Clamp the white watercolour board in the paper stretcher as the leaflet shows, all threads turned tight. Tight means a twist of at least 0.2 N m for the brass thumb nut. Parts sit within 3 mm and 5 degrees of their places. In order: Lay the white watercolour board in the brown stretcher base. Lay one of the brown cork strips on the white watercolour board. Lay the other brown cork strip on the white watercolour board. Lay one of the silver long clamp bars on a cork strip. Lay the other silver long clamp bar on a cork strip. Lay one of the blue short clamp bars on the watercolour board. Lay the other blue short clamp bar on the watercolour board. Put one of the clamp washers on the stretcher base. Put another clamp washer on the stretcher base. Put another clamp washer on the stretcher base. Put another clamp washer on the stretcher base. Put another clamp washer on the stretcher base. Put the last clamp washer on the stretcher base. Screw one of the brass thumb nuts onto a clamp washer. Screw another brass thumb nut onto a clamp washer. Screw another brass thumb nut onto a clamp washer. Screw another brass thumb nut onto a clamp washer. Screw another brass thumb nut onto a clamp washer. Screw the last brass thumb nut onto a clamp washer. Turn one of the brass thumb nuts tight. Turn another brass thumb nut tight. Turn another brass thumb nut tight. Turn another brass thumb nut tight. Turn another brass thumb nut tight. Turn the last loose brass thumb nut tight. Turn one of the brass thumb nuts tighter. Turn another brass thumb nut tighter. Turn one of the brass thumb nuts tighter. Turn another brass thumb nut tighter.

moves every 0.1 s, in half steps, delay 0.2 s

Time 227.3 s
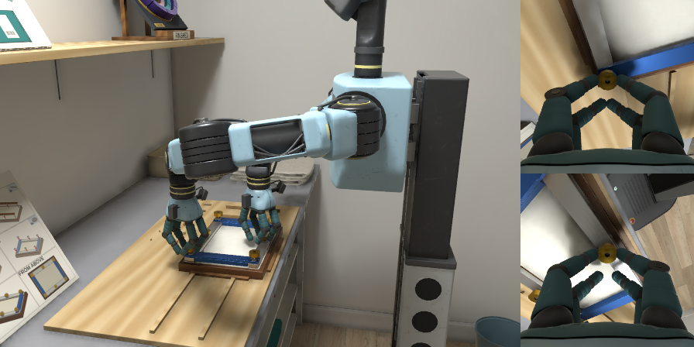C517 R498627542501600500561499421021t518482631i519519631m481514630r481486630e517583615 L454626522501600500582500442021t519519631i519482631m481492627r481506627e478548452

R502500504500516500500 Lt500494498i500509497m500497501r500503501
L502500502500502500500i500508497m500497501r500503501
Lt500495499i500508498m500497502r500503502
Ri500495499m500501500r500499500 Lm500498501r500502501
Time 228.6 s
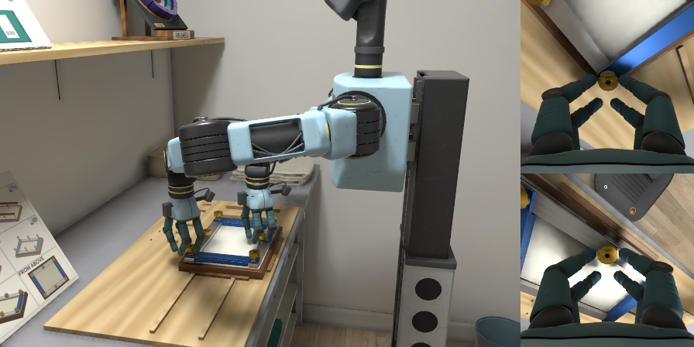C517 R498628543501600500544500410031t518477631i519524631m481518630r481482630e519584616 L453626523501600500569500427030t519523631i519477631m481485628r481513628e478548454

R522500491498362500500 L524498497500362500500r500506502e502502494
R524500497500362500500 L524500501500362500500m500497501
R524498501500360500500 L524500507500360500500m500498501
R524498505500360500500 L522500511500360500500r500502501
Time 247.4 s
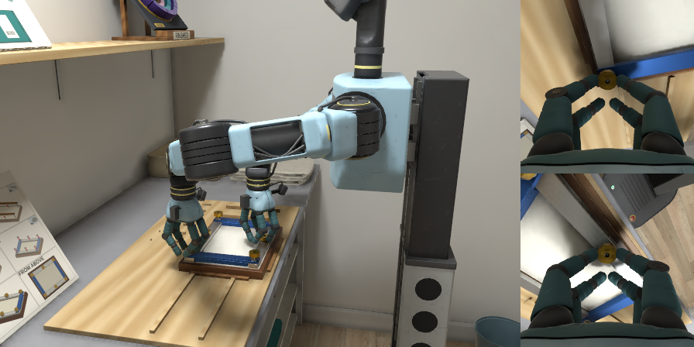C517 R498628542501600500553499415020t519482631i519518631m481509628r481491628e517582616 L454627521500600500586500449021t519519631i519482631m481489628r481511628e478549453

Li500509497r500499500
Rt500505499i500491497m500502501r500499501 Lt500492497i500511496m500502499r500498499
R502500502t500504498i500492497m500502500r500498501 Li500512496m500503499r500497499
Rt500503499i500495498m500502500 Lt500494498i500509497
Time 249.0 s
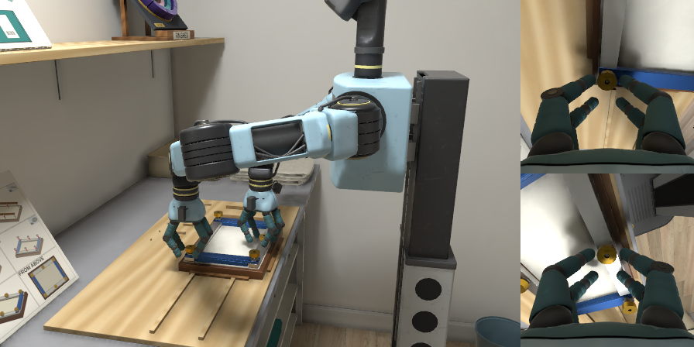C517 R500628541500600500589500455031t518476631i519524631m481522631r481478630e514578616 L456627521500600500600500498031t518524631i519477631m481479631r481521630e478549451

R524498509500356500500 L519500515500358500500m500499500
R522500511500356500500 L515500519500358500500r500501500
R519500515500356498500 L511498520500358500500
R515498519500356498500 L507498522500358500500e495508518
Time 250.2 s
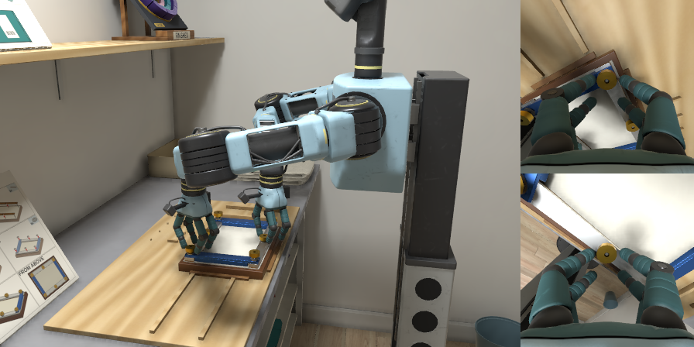C517 R506628548500600500443500582031t518476631i519524631m481524631r481476631e509559622 L459627529500600500416500554031t518524631i519477631m481476631r481524631e477554457

R480498505500354500500 L480500495500358502500
R480498501500364500500t500506500i500493499m500494500r500505500 L482498491500358502500
R486498499500404500500t500503500i500496499m500497500r500502500 L484500487500358502500e502504496
Rt500509497i500485495m500486495r500514496 L487498483500358500500
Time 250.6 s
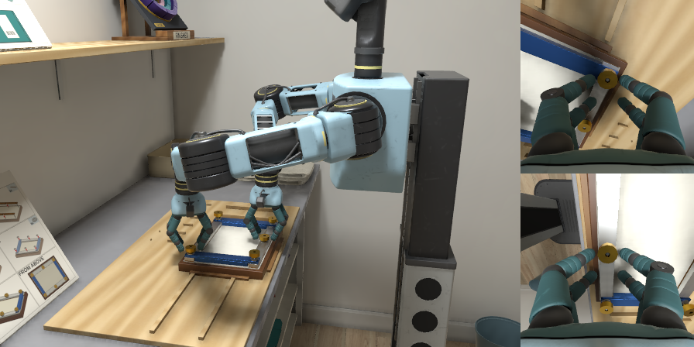C517 R502628550500600500400500508031t518476631i519524631m481524631r481476631e508553623 L455627530500600500404500471031t518524631i519477631m481476631r481524631e477556459

R500500500500488500500t500505500i500495500m500495500r500504500 L491500482500360500500
R504500500500504500500t500499501i500501501r500503501 L495498480500368500500t500495500i500506500m500506500r500494500
R504498500500508500500m500500502r500500502 L499498486500406500500t500497500i500503499m500503499r500497499
R504500500500508500500m500498501r500502501 Lt500491498i500515496m500514496r500486496
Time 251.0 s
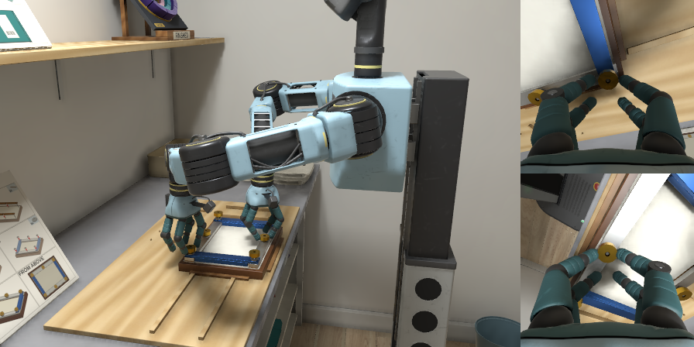C517 R500628549500600500406500467021t518482630i519519630m481514629r481485629e508551622 L452627527500600500459500409031t518524631i519477631m481476631r481524631e478557457

R504500500500508500500t500510497i500485495m500488496r500511496 L502500498500488500500t500501500i500505500m500504500r500496500
R504500500500516500500t500519492i500472488m500477488r500523488 L502500502500504500500i500498501
R512500500500556502500t500523489i500465481m500471482r500529482 L502498502500508500500m500501502r500500502
R518498501500600502500m500479486r500521486 L502498502500510500500r500498501
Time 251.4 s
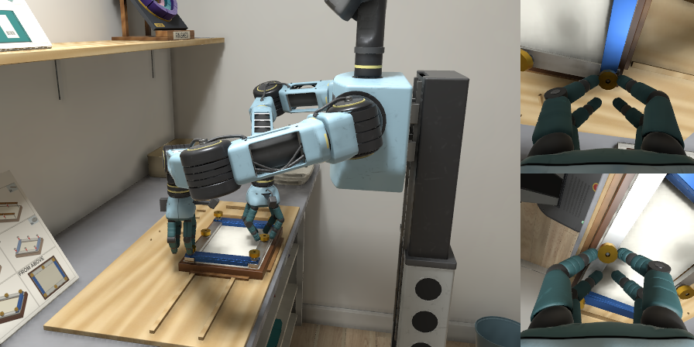C517 R500628549500600500404500471022t518482631i519520631m481512630r481487630e508551622 L452627526500600500499500400021t518520631i519482630m481485629r481515629e478558455

R522498497500632500500t500522490i500466481m500479487r500521487 L502498500500510500500t500492498i500513496m500510496r500490496
R522498493500644500500i500465481 L502500502500516500500t500483494i500527489m500522489r500478489
R520498489500648500500 L504500508500552500500t500477490i500535481m500529482r500470482
R519498485500648500500 L507500514500596502500m500522486r500478486
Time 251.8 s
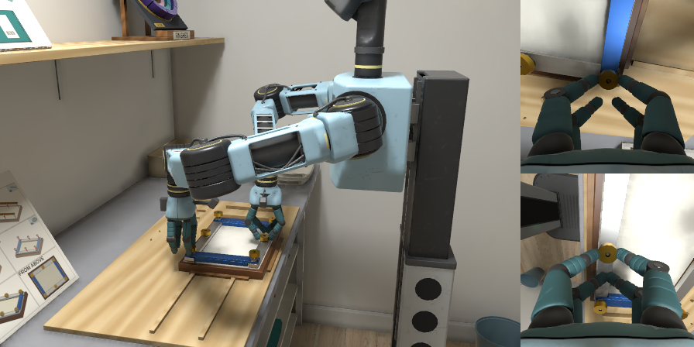C517 R503628549499600500402499519018t518484630i519518631m481505627r481494627e509554623 L452627526501600500494500400023t518521631i519482631m481487630r481513630e478558456

R515498483500648500500 L511498518500628502500t500478490m500521487r500479487
R511498480500648500500 L515498519500638500500e493488516
R505500478500648500500e503532484 L517498515500640500500e494486512
R501500478500648502500i500467482m500480487 L520498511500640500500
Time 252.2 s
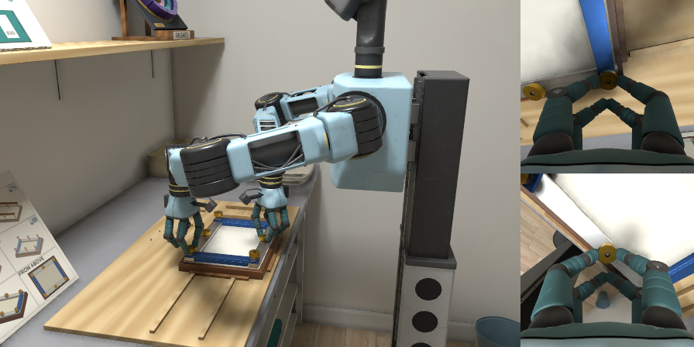C517 R506628547500600501453499588018t518483630i519518631m481504627r481494627e509560622 L453627528500600500450500414018t518518630i519484631m481495627r481505627e478557457

R495500480500648502500 L522498507500642500500
R491498482500646502500 L524500503500642500500
R487498485500646500500 L522498499500642500500
R484498489500648500500 L522498495500640500500
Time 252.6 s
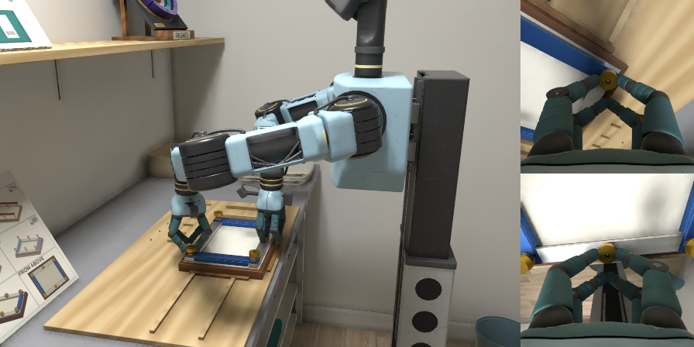C517 R506628543500600501540499592018t518483630i519518631m481504627r481494627e510567618 L456627530500600500402500481018t519518630i519484631m481495627r481505627e477555459

R482500493500648500500m500480488r500520488 L518498491500640500500
R480498499500648502500 L517498487500642500500
R480498503500646502500 L513498484500642500500e503486482
R482498507500646502500 L511498482502642500500e503484482
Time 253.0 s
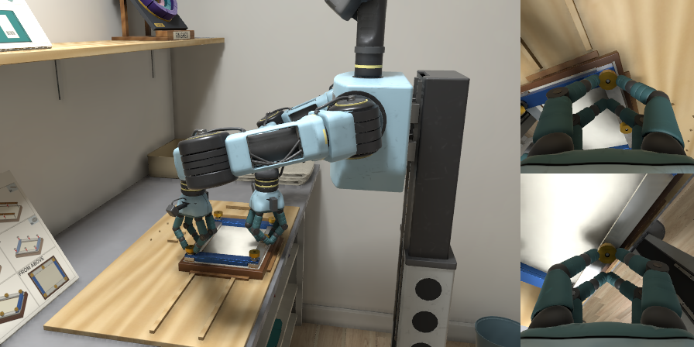C517 R503628540501600500596499526018t518483631i519518631m481504627r481494627e512573616 L459627529500600500421500562018t519518630i519484631m481495627r481505627e477554457

R483498513500648500500 L505498480502640500500e503482484
R487500518500648500500 L501498482502642500500
R491498520500648500500 L497498482500642500500
R495498522500638500500t501521491i499468483m500481488 L493498484500642500500
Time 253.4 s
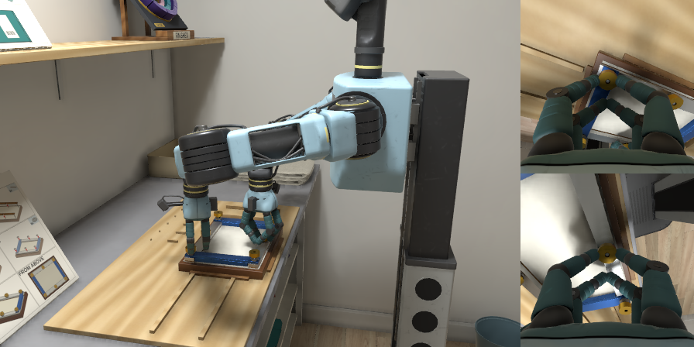C517 R499628541501600500581499442018t518483630i519518631m481504627r481494627e515580616 L461627525500600500495500600018t519518630i519483631m481495627r481505627e478551454

R499498516500598500500 L489498486500642500500
L486498489502642500500
L484498493502642500500
Ri499468483r500519489 L482498497502640500500t500479491i500534480
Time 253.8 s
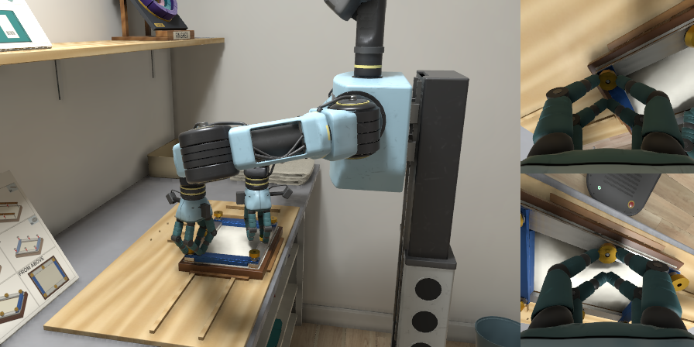C517 R497629544501600499513499401018t518483630i519518631m481504627r481494627e520585617 L459627522500600500572500569018t518518630i519483631m481495627r481505627e478550452

L482498503500640500500
L484498505500634500500e493494518
L490498506500594500500e496494512
Ri499468483 L496498504500550500500e498496506
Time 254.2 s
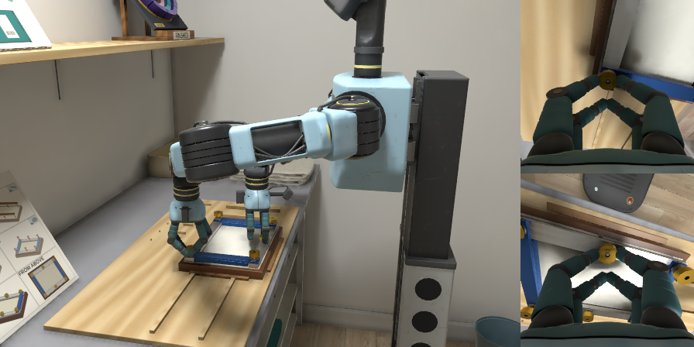C517 R497629545500600499507499400018t518483631i519518631m481504627r481494627e521586617 L456627521500600500600500491018t519518630i519484631m481495627r481505627e478549451

Ri499468483m500482489
R504498500500502500500i499468483
Ri499468483
hold
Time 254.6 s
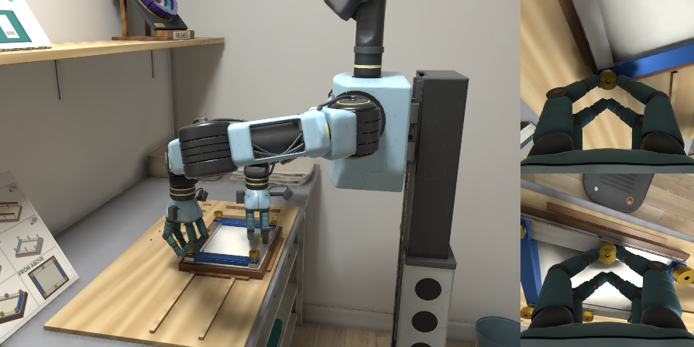C517 R497629545500600499507499400018t518483631i519518631m481504627r481494627e521586617 L454627521500600500587500451018t519518630i519484631m481495627r481505627e478548453

R504498500500500500500t500516494i499475489m500486492r500514492 L504498502500500500500t500484494i500527487m500516491r500484491
R504498500500496500500t500505498i500491497m500495497r500505497 L504498500500496500500t500494498i500510496m500506497r500494497
R504498500500490500500t500499500i500501500m500501500r500499500 L506498500500490500500t500501500i500499500m500499500r500501500
R504498498500488500500t500497500i500503500m500503500r500497500 L506498500500488500500t500503500i500497500m500497500r500503500
R502498498500486500500t500496500i500505500m500505500r500495500 L506500500500486500500t500505500i500495500m500495500r500505500
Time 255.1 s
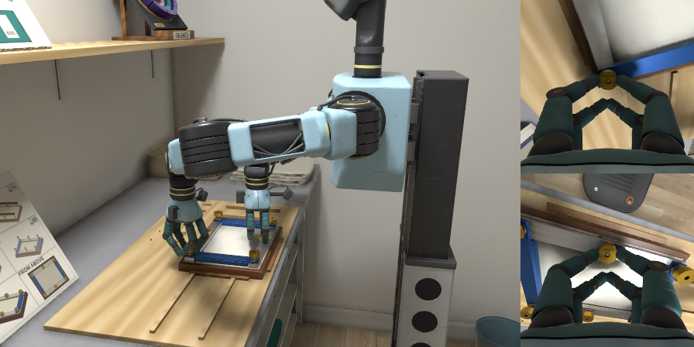C517 R497628545500600499507499400019t518483631i519518631m481505627r481494627e521586617 L454627521500600500588500452019t519519630i519483631m481495627r481506627e478548453

R502500498500486502500t500493500i500507500m500513502r500488502 L504500500500486500500t500506500i500494500m500488502r500512502
R502500498500486502500i500504500m500514503r500487503 L504500500500486500500t500503501m500487503r500513503
R502500498500486500500t500498500i500501500m500512503r500489503 L504498498500486500500t500500501m500488503r500512503
R502496498500486500500m500508502r500493502 L504496498500486500500i500499500m500492502
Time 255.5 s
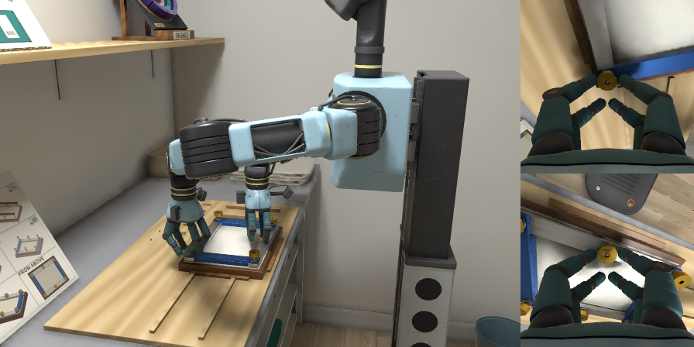C517 R497628544500600499515499401029t518478631i519523631m481511628r481488628e520585616 L455627521500600500591500459029t519524630i519478631m481489628r481511627e478548452

R502484500 L504482498
R502468502500494500500 L504466500500492500500r500503501
R498456508500484500500 L512456500500478500500
R491452514500466500500m500501500r500499500 L520458501500454500500
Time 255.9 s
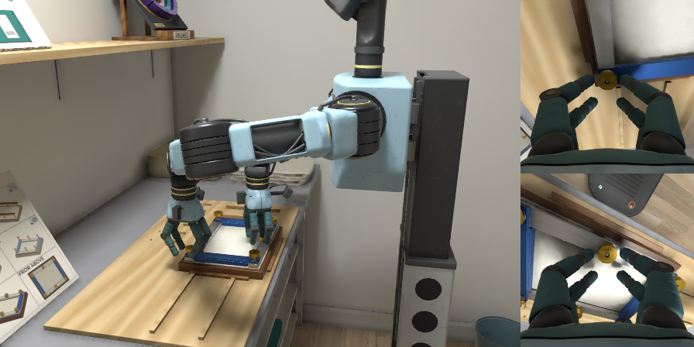C517 R497628544500600499523499403033t518475631i519525631m481523631r481477631e519584616 L455626521501600500594500467032t519524631i519475631m481477631r481522630e478548452

R485462521500434500500e475446525 L528470499500418500500m500499500
R483476527500406500500e477436533 L532482499498390500500e502490492
R479488533500384500500 L536492499498370500500e502494494
R477494537500374500500 L540498500500362500500e502496496
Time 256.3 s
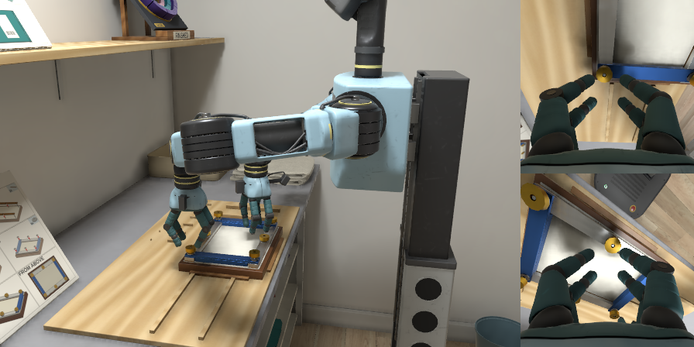C517 R496620546500600499541499409033t518475631i519524631m481524631r481476631e517580618 L458620521500600501600500491032t519524631i519475631m481477631r481524631e479546450

R474498541500370500500 L544500500500360500500e504504492
R474500541500368500500 L544498498500358500500e504506492
R472500541500368500500 L544498498500358500500e504508490
R472498541500366500500 L542500498500358500500e504510490
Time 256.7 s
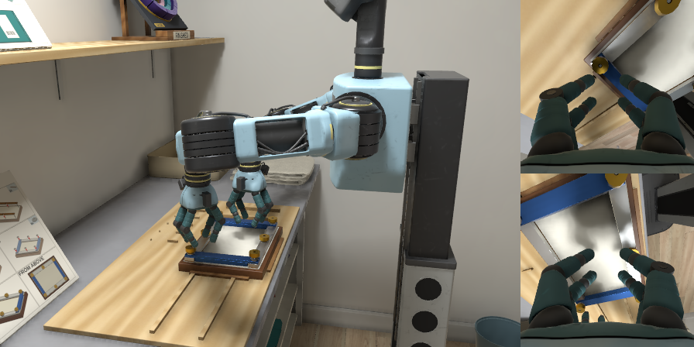C517 R492619552500600499592499460033t518475631i519524631m481524631r481476631e515570625 L464619521500600500576500565032t519524631i519475631m481476631r481524631e479545448

R472498541500366502500 L544500500500358500500e502506494
R474500541500366502500 L544500500500358500500
R474500541500368502500 L544500500500358500500
R474498541502368500500 L544498498500358498500
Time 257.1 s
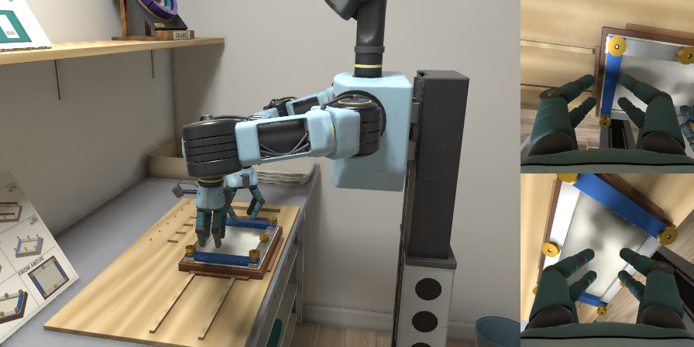C517 R486619559501600500592499538032t518475631i519524631m481524631r481476631e516564630 L471619521499600500500500600032t519524631i519475631m481476631r481524631e480546446

R474498539502368500500 L542498498500358498500
R472498539500366500500 L542500498500358498500
R472500539500366500500 L544500500500358500500e500508498
R472498541500366500500 L544500500500358500500
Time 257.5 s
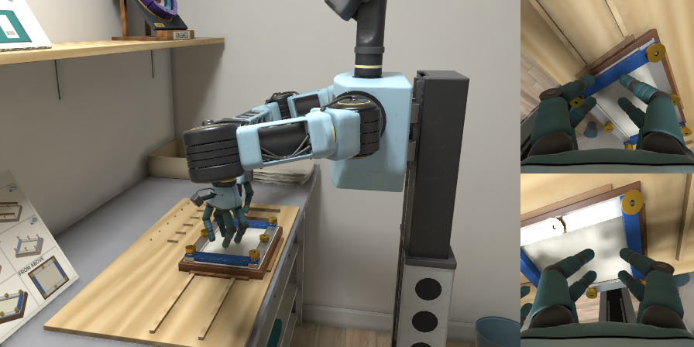C517 R481619566501600501536499593032t518475631i519524631m481524631r481476631e517560633 L479619520500600500424499565032t519524631i519475631m481476631r481524631e481548445

R474498541500368502500 L544500498500362500500
R474498541500368502500 L540500498500366498500
R474500539500368500500 L534500497500382498500
R472500539500368500500 L530502499500400498500
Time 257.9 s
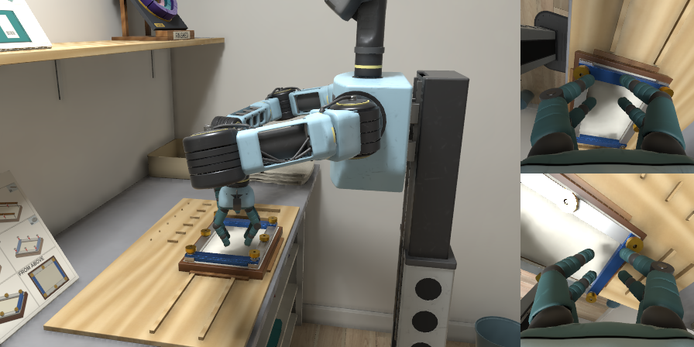C517 R476619573500600501458499591032t518475631i519524631m481524631r481476631e519557636 L486619520499600500401499485032t519524631i519475631m481476631r481524631e481551445

R472498539500370500500 L522508499500430500500
R475498537500376500500 L516514501500458500500
R481500531500392500500 L508512500500480500500
R485502525500412500500
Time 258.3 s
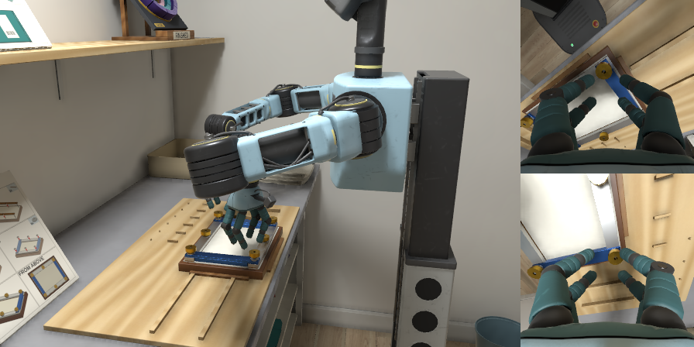C517 R471619580500600500406500533032t518475631i519524631m481524631r481476631e520554638 L491619520500600500429500429032t519524631i519475631m481476631r481524631e482554445

R489508518500440500500
R494514512500464500500
R498512504500482500500
hold
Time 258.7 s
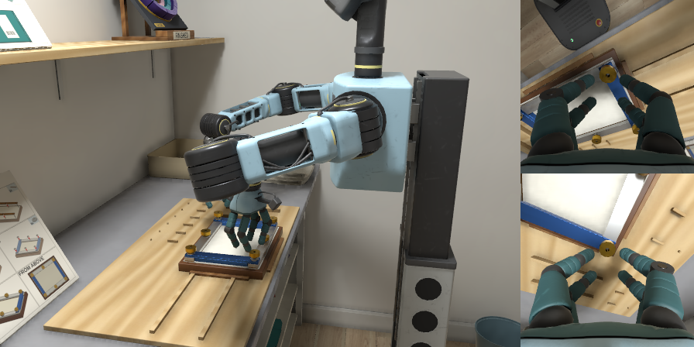C517 R468619585500600500403500477032t518475631i519524631m481524631r481476631e521554639 L492621520500600500436500423032t519524631i519475631m481476631r481524631e482555445

hold
hold
hold
hold
hold
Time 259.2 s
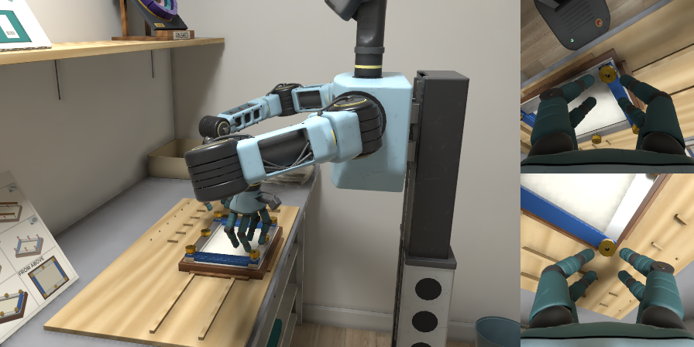C517 R467621586500600500405500469032t518475631i519524631m481524631r481476631e521554639 L492621520500600500436500423032t519524631i519475631m481476631r481524631e482555445

R498506498502478502500 L502508500500508500500e498496504
R496514496502460502500 L504516500500516500500
R496520496502462500500 L504522500500516500500
R500522498t500505500i500494500m500495500r500505500 L502522500t500495500i500505500m500504500r500495500
R502520500500494500500 L502518500
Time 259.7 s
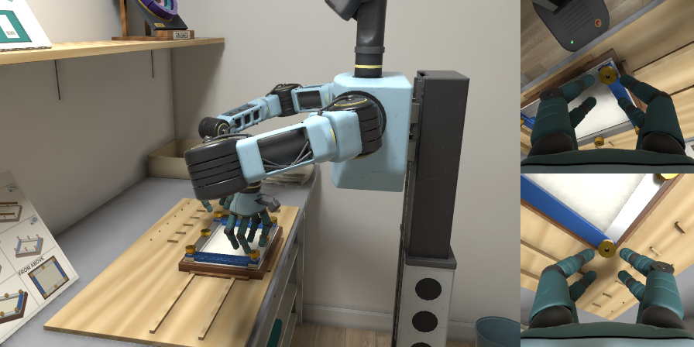C517 R467623586499600500410499456032t518475631i519524631m481524631r481476631e521554639 L492623520500600500432500427032t519524631i519475631m481476631r481524631e481555446

R502514500i500494500 L502514500t500495500i500505500m500504500r500495500
R502508500500502500500t500501500i500498499m500499500r500501500 L502508500500502502500i500504500m500504500r500496500
R502502500500506500500t500508498i500486495m500487496r500513496 L504504500500506502500t500496498i500506498m500505498r500494498
R504500500500508500500t500516493i500474488m500476489r500524489 L504500500500508500500t500489496i500516494m500515495r500484494
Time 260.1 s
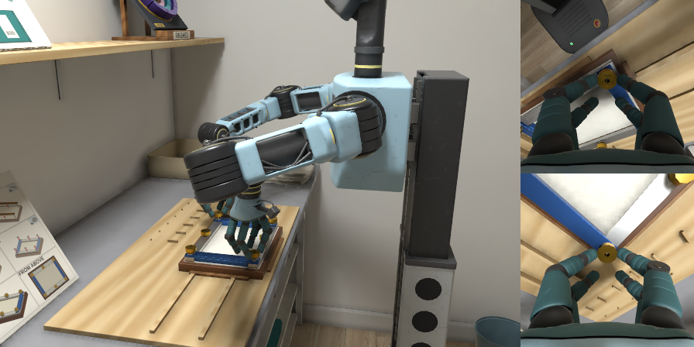C517 R466626586500600500413500451024t518480631i519520632m481520631r481480631e520556638 L492626520500600500430500429023t519519631i519480631m481480631r481519631e482556446

R504500500500516502500t501519491i500470485m500473486r500527486 L504500500500516500500t500484493i500524489m500522490r500477489
R510498502500556502500t501516493i500474488m500485492r500515492 L510498504500554500500t500485494i500522490m500517492r500483492
R518498503500600500500t500515495i500476489m500491496r500509496 L516498507500600500500t499486495i500521491m500509496r500492496
R524498501500632500500t500514496i500478491m500492497r500507497 L522498507500632500500t499488496i500519493m500505498r500495498e489482518
